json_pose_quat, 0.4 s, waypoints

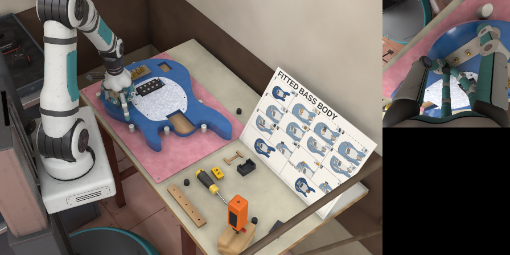R 282 355 66, 3 2 -100, 96 28 3, 17, tips 0 -17 146, 89 -29 145, 10 13 147, -10 13 147, -89 -29 145. Base. Camera 119 -972 1354, 21 64 -74, 94 -33 -2
{"arm": {"position": [0.282, 0.355, 0.066], "rotation": [0.004, 0.599, 0.800, 0.017], "gripper": 0.017, "thumb": [0.000, -0.017, 0.146], "index": [0.089, -0.029, 0.145], "middle": [0.010, 0.013, 0.147], "ring": [-0.010, 0.013, 0.147], "little": [-0.089, -0.029, 0.145]}, "base": [0.000, 0.000, 0.000]}

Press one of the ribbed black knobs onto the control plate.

{"arm": {"gripper": 0.025, "thumb": [0.000, -0.020, 0.145], "index": [0.103, -0.034, 0.137], "middle": [0.012, 0.016, 0.146], "ring": [-0.011, 0.016, 0.146], "little": [-0.106, -0.034, 0.135]}}
